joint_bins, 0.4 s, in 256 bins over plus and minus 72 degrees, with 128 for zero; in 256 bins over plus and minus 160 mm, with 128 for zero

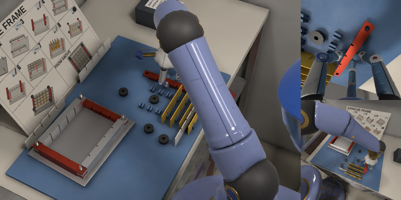R joints 25 47 -27 90 27 49 26, 431 -359 828, 0 0 -100, 2 -100 0, 14, tips 0 -21 146, 8 9 142, -6 9 142. Torso joints 503. Base. Camera 6 505 1912, 31 -55 -78, -88 -48 -2

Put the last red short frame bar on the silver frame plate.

124 121 122 126 126 138 130 1 128 128 128 126 128 128 130 128 127 128 128 128 128
